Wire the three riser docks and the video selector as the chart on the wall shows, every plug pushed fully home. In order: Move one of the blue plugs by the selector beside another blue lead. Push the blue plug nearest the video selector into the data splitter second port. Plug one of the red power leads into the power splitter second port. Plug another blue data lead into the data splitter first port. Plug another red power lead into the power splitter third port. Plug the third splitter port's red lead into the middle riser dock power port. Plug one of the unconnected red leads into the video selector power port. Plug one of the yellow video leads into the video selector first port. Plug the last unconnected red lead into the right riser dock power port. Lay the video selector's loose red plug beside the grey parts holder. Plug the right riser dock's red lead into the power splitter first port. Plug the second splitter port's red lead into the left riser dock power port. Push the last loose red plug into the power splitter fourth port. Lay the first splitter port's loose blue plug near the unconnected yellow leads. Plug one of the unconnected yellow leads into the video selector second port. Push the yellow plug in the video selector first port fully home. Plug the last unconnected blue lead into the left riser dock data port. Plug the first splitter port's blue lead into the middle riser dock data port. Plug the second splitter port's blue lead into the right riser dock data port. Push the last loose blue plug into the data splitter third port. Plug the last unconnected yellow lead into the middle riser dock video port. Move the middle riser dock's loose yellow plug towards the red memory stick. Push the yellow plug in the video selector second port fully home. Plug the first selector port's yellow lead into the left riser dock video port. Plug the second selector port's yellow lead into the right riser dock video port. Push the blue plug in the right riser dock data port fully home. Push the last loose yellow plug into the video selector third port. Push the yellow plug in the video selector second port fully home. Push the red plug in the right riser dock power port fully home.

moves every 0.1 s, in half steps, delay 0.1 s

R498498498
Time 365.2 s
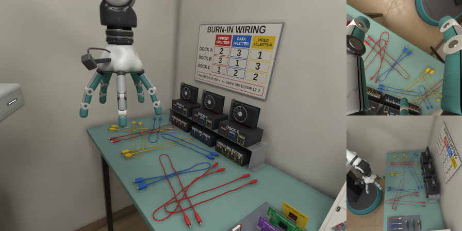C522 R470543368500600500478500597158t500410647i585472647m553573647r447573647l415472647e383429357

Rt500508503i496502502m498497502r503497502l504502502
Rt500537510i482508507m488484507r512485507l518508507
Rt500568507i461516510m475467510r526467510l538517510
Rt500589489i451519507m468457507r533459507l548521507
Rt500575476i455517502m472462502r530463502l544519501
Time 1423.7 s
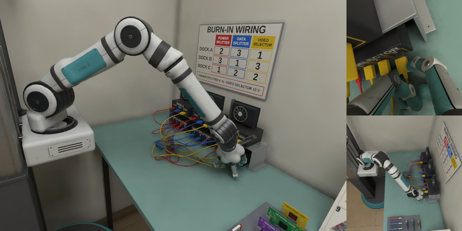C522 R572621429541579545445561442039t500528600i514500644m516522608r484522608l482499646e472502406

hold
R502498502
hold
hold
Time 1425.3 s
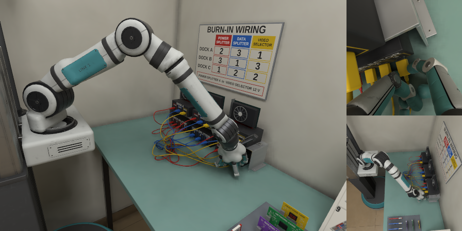C522 R574621429542579545445561442039t500528600i513504643m516522608r484522608l481502646e472503407

hold
R506502504
hold
R506502506
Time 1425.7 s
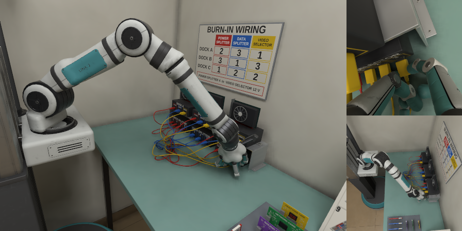C522 R574621429541579545445561442039t500528599i513504643m516522608r484522608l481502646e473503407

R506500506
hold
hold
R504500502
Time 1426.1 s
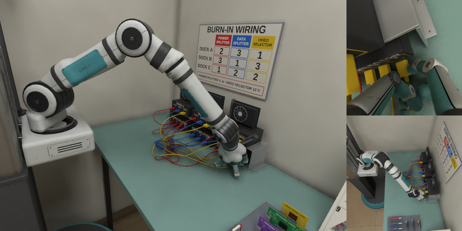C522 R574621430541579545445561442039t500528600i512504643m516522608r484522608l481502646e473503407

R500500500
R498500498
R498500498
R498498498
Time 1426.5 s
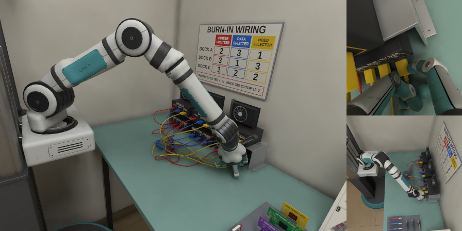C522 R573621429541579545445561442039t500528599i513503643m516522608r484522608l481501646e472503406

hold
hold
Ri501497498l498499499
Ri509497500l491497500
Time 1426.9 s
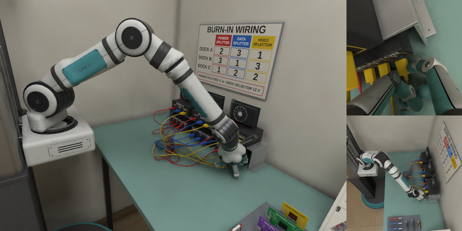C522 R573621429541579545445561442039t500528600i513502643m516522608r484522608l480500646e472503406

Rl491497499
Ri509498499l491497500
Ri508498499l494498501
Ri504499499l497500503
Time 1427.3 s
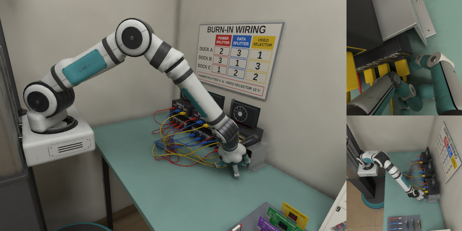C522 R573621429542579545445561442039t500528600i523499642m516522608r484522608l474497644e472503406

Rl504503502
Rl508505500
R498500500l508505500
R498500500500500500500l508504500
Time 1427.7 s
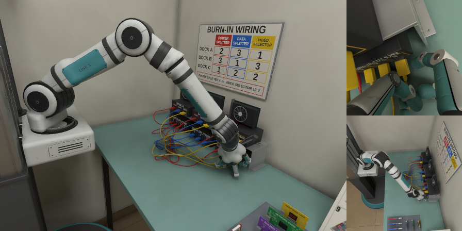C522 R573621429541579545445561443039t500528599i525499642m516522608r484522608l479501646e472503406

Rl506502500
Rl503499498
Rl497495499
Ri489497501l495484500
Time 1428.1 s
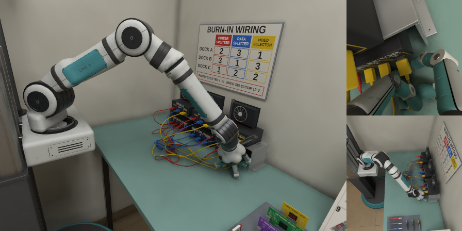C522 R573621429541579545446561442039t500528600i525499642m516522608r484522608l480500647e472503406

Rl496483499
Ri491498501l500488499
Ri499499503l502502500
Ri502499504l503507500
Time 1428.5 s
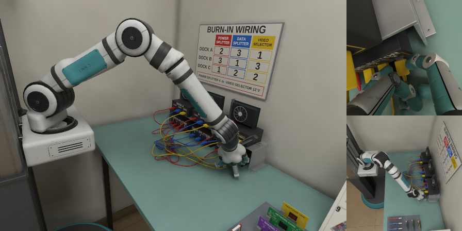C522 R573621429542579545446561442039t500528599i515496644m516522608r484522608l478486646e472503406

Rl502508500
Ri501499501
Rl501502500
Rl502503500
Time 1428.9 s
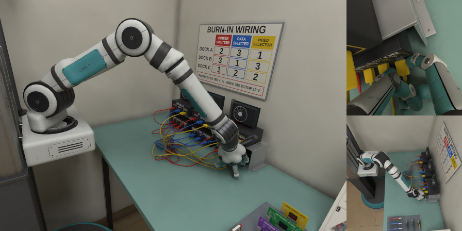C522 R573621429542579545446561442039t500528600i517494647m516522608r484522608l480493647e472503406

Rl503504500
Rl503504500
Rl504503499
hold
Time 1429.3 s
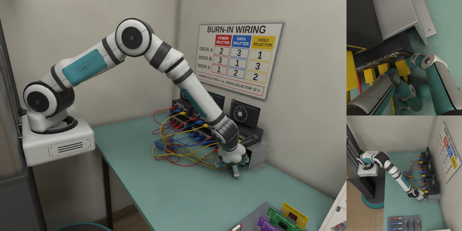C522 R573621429542579545446561443039t500528599i517494647m516522608r484522608l481495647e472503406

Rl503501497
R498496498l502500497
R498494498500502500500l500499497
R492494497500506500500l500498498
R486498495500510502500l498498500
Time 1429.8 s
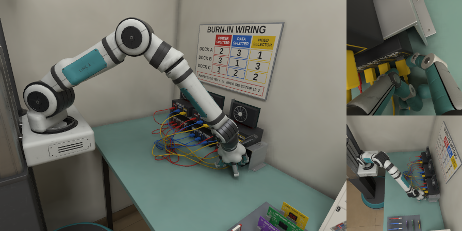C522 R573621429542579544445561443039t500528600i517494647m516522608r484522608l482494644e472502406

R481498493500510502500l498499502
R479498492500512502500l499501502
R479500492500514502500
R483500493500512502500
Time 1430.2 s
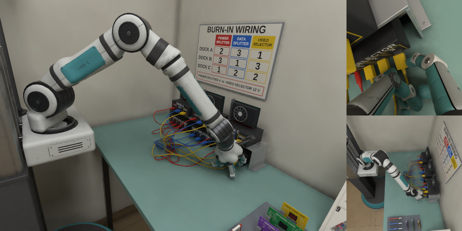C522 R569621427545580541439560449039t500528599i517494647m516522608r484522608l480493646e469498407

R488508497500508502500
R494514498498506500500
hold
hold
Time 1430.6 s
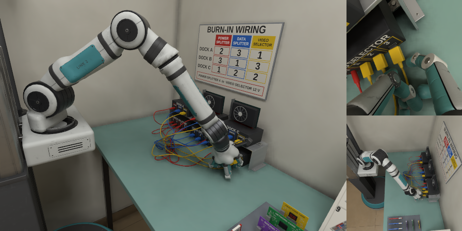C522 R568623426546580538436560452039t500528600i517494647m516522608r484522608l481494646e469498407

R498498498
hold
R498498500500502500500
R498500504500508498500
R499500508498512498500
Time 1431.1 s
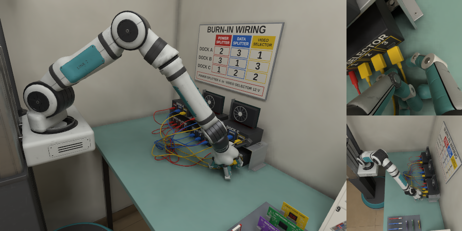C522 R568623426547580537435560453039t500528599i517494647m516522608r484522608l481494646e469498408

R496500506498508498500
hold
hold
hold
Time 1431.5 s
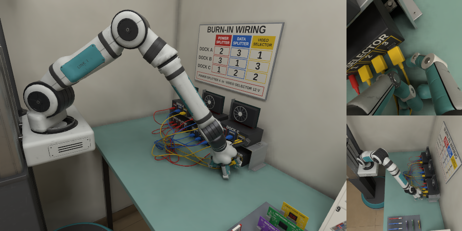C522 R568624427550580534434560455039t500528600i517494647m516522608r484522608l481494646e469498409

hold
hold
Ri496501500l506502500
hold
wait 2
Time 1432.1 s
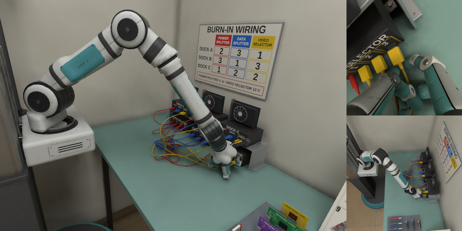C522 R568624427550580534434560455039t500528599i514495647m516522608r484522608l486496646e469498409

Rl501500500
hold
hold
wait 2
R498498502500506500500
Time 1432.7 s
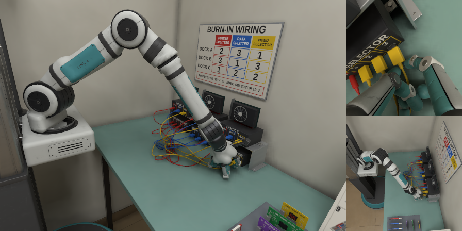C522 R568624427550580534434560455039t500528600i514495647m516522608r484522608l487496646e469498409

R498498502500512500500
R498498502
hold
hold
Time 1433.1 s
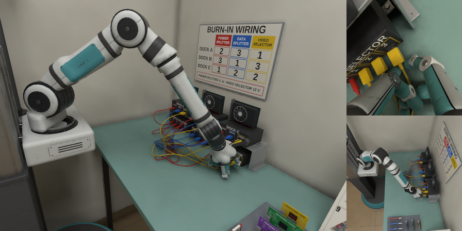C522 R568624427551580531431560459039t500528599i514495647m516522608r484522608l487496646e468497410

Ri496502500l504501500
hold
hold
Rl503501500
Rl504502499
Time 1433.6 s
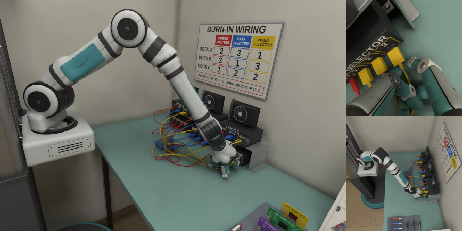C522 R568624427551580531431560459039t500528600i510497647m516522608r484522608l489496647e468497410

Rl505502499
Rl505502498
Ri498499499
Ri497499498l503501497
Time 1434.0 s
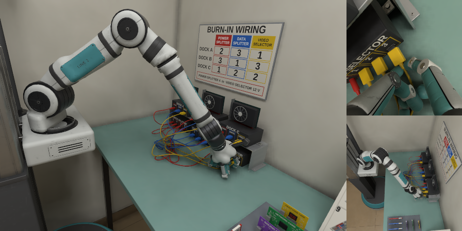C522 R568624427551580531431560459039t500528599i511497647m516522608r484522608l491497647e468497410

Ri496499498l501500497
Ri495498498l498499498
Ri494499498l499500498
hold
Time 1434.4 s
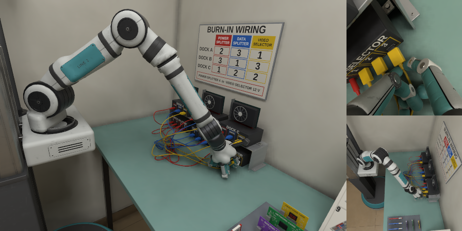C522 R568624427551580531431560459039t500528600i508496646m516522608r484522608l489496646e468497410

hold
hold
R502496500
R504494498
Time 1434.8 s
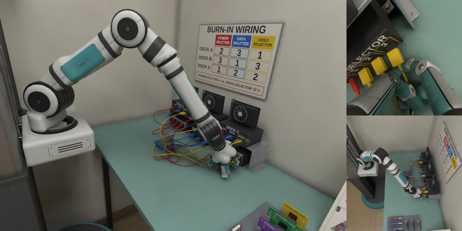C522 R568624427551580531431560459039t500528599i507497646m516522608r484522608l487497646e468497410

hold
R502496500
hold
hold
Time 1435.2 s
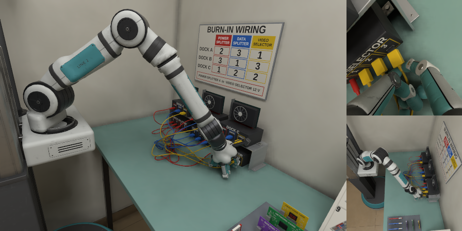C522 R568624427551580531431560459039t500528600i506498645m516522608r484522608l487498646e468497410

Ri497501498l510501498
Ri495502497l510499499
Ri492502495l511497498
Ri488501493l512496497
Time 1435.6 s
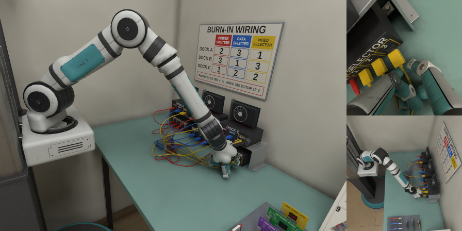C522 R568624427551580531431560459039t500528599i509499646m516522608r484522608l491499647e468497410

Ri484501490l515495495
Ri480500487l518495492
hold
hold
